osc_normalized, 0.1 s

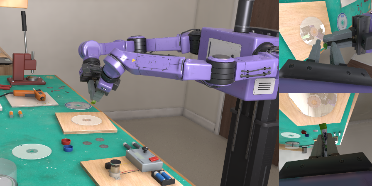R 620 -116 115, 9 67 -74, -100 6 -7, 13. L 622 -89 131, 0 -69 -73, -51 -62 59, 28. Camera 1169 1200 503, -47 -85 -24, -88 47 10

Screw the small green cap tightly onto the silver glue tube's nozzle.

[0.000, 0.000, 0.000, 0.000, 0.000, 0.000, 0.79, -0.001, 0.013, 0.015, 0.000, 0.000, 0.000, 0.40]
